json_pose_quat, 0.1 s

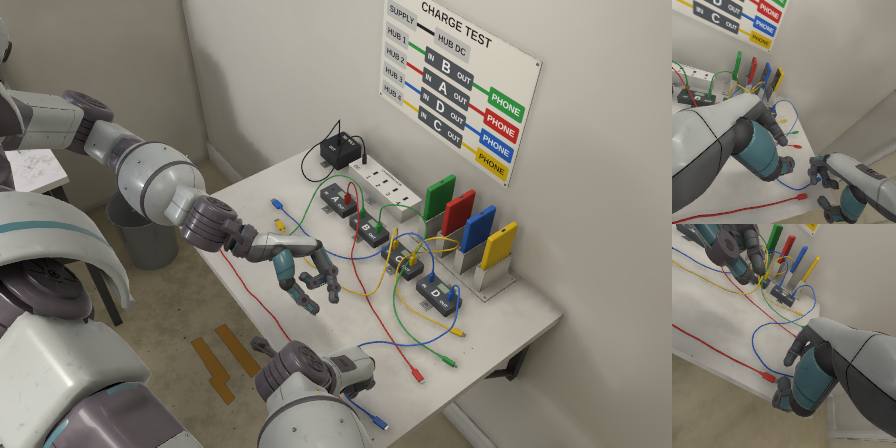R 408 -271 850, 0 1 -100, 100 -1 0, 12, tips 24 34 133, 26 78 135, 8 54 93. L 461 -135 954, -3 -84 -55, -100 0 5, 11, tips 22 -35 153, 23 -78 154, 8 -54 93. Base. Camera 73 -696 1882, 41 55 -73, 80 -60 0
{"right": {"position": [0.408, -0.271, 0.850], "rotation": [0.003, -0.710, -0.704, -0.003], "gripper": 0.012, "thumb": [0.024, 0.034, 0.133], "index": [0.026, 0.078, 0.135], "middle": [0.008, 0.054, 0.093]}, "left": {"position": [0.461, -0.135, 0.954], "rotation": [0.352, 0.630, -0.614, 0.321], "gripper": 0.011, "thumb": [0.022, -0.035, 0.153], "index": [0.023, -0.078, 0.154], "middle": [0.008, -0.054, 0.093]}, "base": [0.000, 0.000, 0.000]}

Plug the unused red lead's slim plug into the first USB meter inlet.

{"right": {"position": [0.409, -0.271, 0.849], "gripper": 0.009, "thumb": [0.024, 0.037, 0.133], "middle": [0.008, 0.055, 0.093]}, "left": {"position": [0.461, -0.136, 0.954], "gripper": 0.012, "thumb": [0.022, -0.035, 0.152], "index": [0.023, -0.081, 0.155], "middle": [0.008, -0.055, 0.093]}}
